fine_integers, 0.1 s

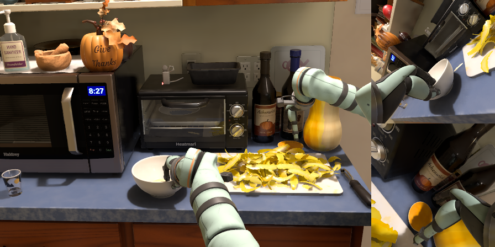R 256 -606 64, 0 3 -100, 12 -99 -4, 81, tips 12 -10 103, 18 89 104, 3 89 105. L 580 -290 58, 22 -38 -90, -45 78 -44, 1, tips 12 -36 104, 17 -49 105, 3 -50 106. Camera 461 574 541, 9 -93 -35, -100 -8 -4
25587,-60606,6374,-31006,-1913,44,8060,1229,-1014,10334,1805,8894,10410,313,8927,10518,58035,-29046,5781,-7583,28510,-6652,110,1238,-3573,10371,1718,-4908,10519,333,-4979,10559

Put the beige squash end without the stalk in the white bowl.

25619,-61708,4365,-30951,-1094,84,8060,1242,-958,10358,1796,8848,10424,318,9025,10513,58062,-29047,5725,-7586,28513,-6656,0,1204,-3875,10272,1782,-4664,10456,354,-4728,10453
